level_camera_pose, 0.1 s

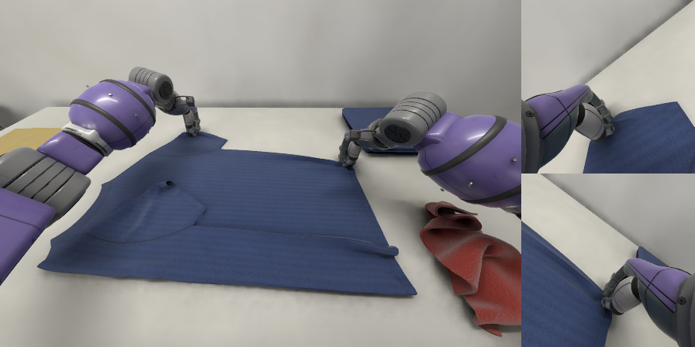R 248 344 379, 0 100 0, 6 0 100, 0, tips 16 42 123, 21 57 125, 4 57 124, -13 53 122. L -235 344 539, 0 100 0, -6 0 -100, 0, tips 16 -43 122, 21 -57 125, 4 -56 124, -12 -53 122. Base. Head 0 46. Camera 1159, 0 72 70, 100 0 0
R562586345500600500506500600000t500500500i500500500m500500500r500500500 L441586385500600500494500400000t500500500i500500500m500500500r500500500 B500500500 E500500

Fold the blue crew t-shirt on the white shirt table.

R562585345500600500506500600000t500508497i499492497m500497499 L441583385500600500494500400000t500493497i500507498m500501500 E499500
